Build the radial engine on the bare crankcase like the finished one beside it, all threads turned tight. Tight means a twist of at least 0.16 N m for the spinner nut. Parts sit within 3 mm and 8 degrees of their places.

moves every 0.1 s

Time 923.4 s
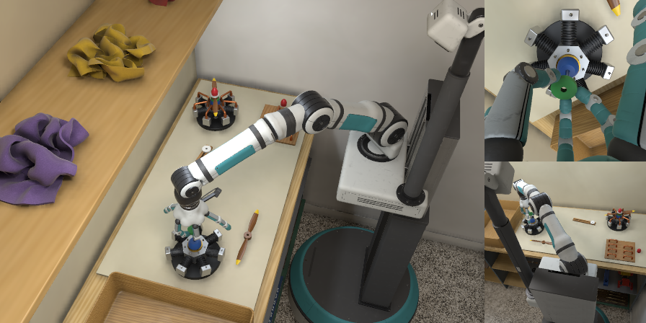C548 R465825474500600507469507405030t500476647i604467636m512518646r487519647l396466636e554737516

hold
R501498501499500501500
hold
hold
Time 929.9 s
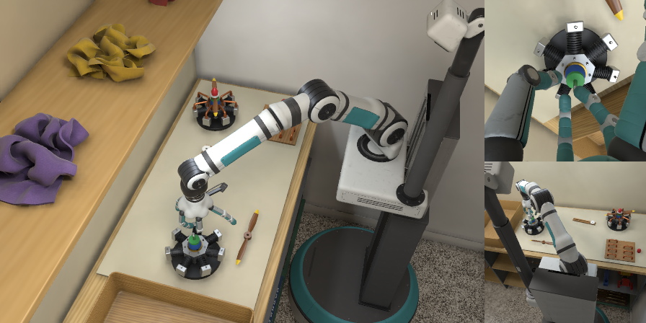C548 R469822483497600506461505408025t500480647i610464630m512516647r488517647l425476650e558730520

R522498553499515501500l517506504
R523498557499516501500l517505502
R524498558499517502500l517505501
R524499558499517501500l517505500
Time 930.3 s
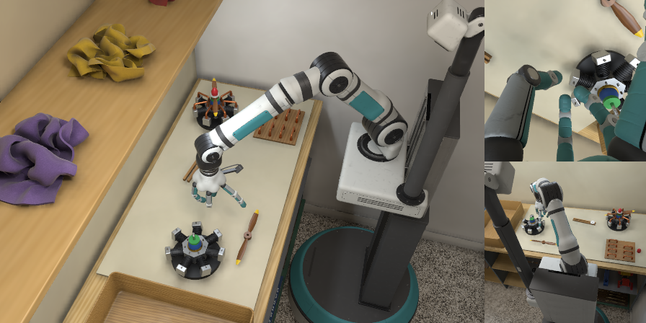C548 R478822508496600505439502421025t500480647i610464630m512516647r488516647l445482653e567716532

R524499559499516501500l517506499
R523499559499516501500l517506498
R523498558499517501500l517506497
R524498558500517501500l516505496
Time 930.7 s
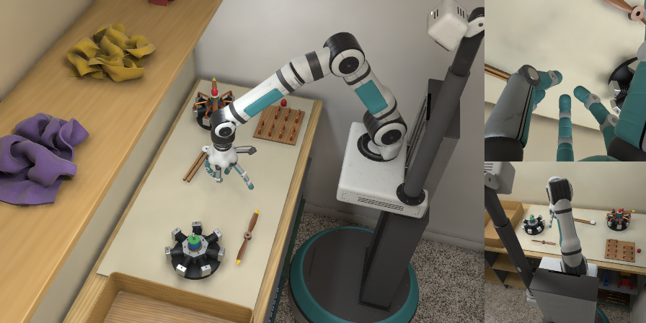C548 R488822533495600504421499438025t500480647i610464630m512516647r488516647l465489651e576708543

R524499558500516501500l516505495
R523499558499516501500l516505494
R523499559499517501500l515505493
R524499559499517500500l515505492
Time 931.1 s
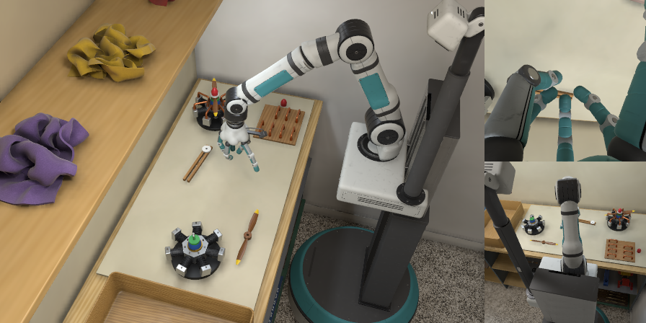C548 R496822555495600504410497457025t500480647i610464630m512516647r488516647l482494645e584703551

R524499558499516501500l514504492
R523499558499516501500l513504491
R523499558499516501500l513504490
R523500559499516501500l512504489
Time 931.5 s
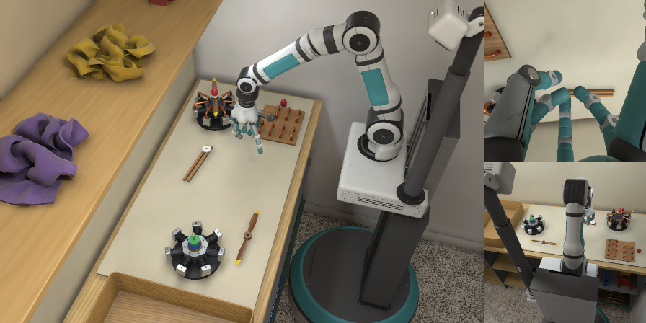C548 R507822584494600502402494483025t500480647i610464630m512516647r488516647l500500633e590701559

R523503559500517500500l511504489
R524509558499517500500l511504488
R524522558499516501500l510503488
R523533558499516501500l509503487
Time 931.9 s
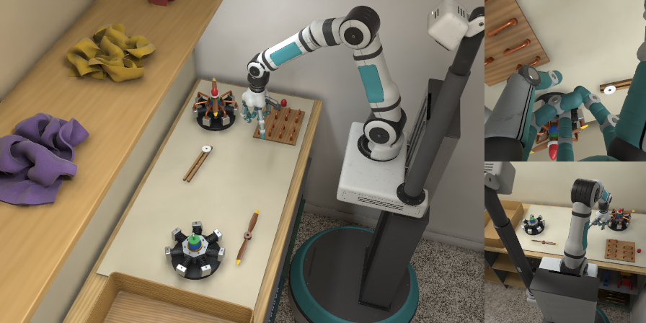C548 R516829610494600502401493508025t500480647i610464630m512516647r488516647l513504619e590702568

R522541554500515500500l508503487
R519541548500514500500l507502487
R514532535500510501500l505501489
R509520521500506501500l503501491
